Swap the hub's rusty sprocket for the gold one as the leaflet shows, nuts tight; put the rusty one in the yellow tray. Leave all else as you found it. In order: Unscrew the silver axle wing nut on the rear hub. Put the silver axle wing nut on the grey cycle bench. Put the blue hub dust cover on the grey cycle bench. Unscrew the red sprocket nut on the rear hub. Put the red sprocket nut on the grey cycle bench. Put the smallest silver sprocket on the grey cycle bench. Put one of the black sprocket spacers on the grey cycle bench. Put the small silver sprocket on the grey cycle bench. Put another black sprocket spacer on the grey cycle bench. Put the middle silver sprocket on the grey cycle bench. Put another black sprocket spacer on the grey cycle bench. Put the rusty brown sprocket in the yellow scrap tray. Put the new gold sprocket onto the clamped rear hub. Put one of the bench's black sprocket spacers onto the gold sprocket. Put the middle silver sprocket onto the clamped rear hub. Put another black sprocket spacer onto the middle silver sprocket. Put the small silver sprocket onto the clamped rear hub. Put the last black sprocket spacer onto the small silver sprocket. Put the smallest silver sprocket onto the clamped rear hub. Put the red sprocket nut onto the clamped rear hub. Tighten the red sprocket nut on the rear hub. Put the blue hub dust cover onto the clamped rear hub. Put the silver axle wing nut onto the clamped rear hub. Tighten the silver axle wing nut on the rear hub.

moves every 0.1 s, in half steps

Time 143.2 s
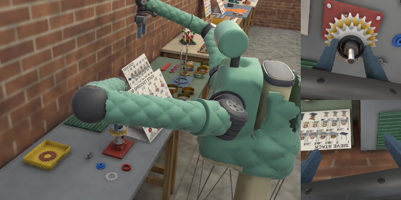C526 R493625733500600500480500402110e608618754 L471699572500600500464500407044e464607451

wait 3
L504498498
hold
L504498498
hold
L502498498
hold
hold
L502502498
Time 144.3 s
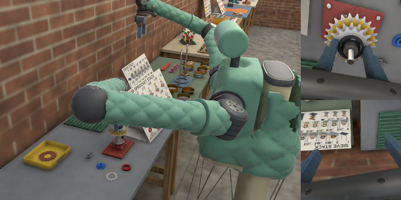C526 R493625733500600500480500402110e608618754 L471699572500600500464500407044e464607451

L502506498500500500511
L502506498
hold
hold
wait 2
L502488498
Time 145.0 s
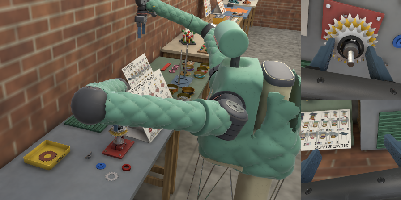C526 R493625733500600500480500402110e608618754 L471701572500600500464500407055e464608452

L504476496
L509464487
L514460473500500500518
L520472446e524494452
L526492422e535504429
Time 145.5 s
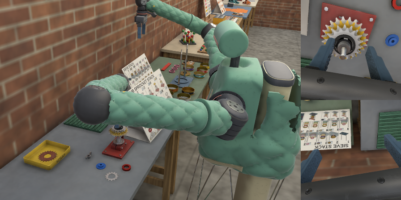C526 R493625733500600500480500402110e608618754 L474694567500600500464500407065e468605445

L525512406e540520415
L519528400e542534413
L508540399500500500500e545542410
L499548402e548548414
L489550409e548550420
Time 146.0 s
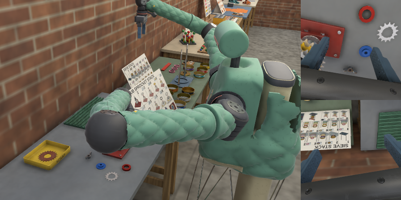C526 R493625733500600500480500402110e608618754 L477702542500600501464500407073e481613420

L483556409e550550424
L477560413e547548436
L472564420e542546447
L471564436e528540466
L476558454
